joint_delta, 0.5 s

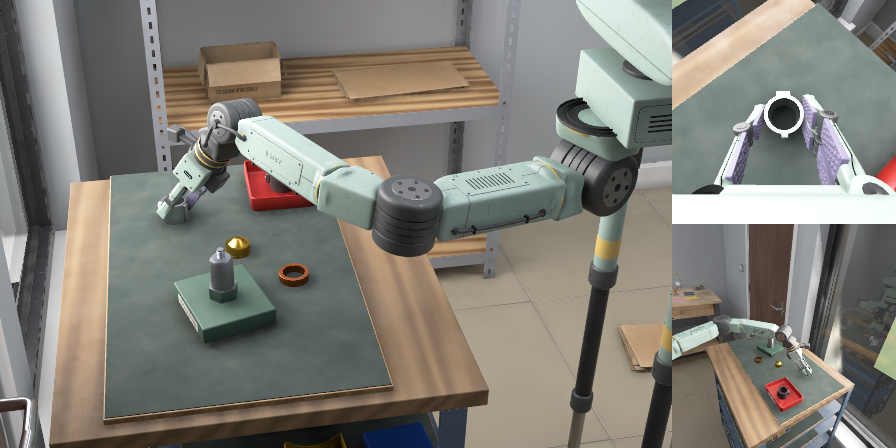R joints -25 95 85 83 97 61 -19, 889 -264 47, 44 -39 -81, -67 -74 0, 45. Torso joints 618. Camera 908 1345 985, -16 -83 -53, -98 19 0

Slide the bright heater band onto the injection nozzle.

R490518484503483517502490
